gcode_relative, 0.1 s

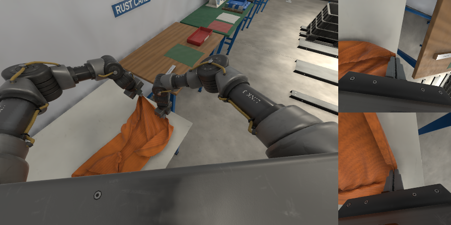R 517 -7 51, 0 0 -100, 73 -68 0, 2. L 639 133 147, 33 -19 -93, 68 -63 37, 2. Base. Head -5 58. Camera 119 -6 734, 53 -5 -85, -9 -100 0

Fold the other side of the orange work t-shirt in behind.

T1 G91 G1 X1.3 Y1.2 Z-2.2
T2 G91 G1 X0.4 Y3.1 Z-4.7 A0.0 B0.5 C0.0 S1.3
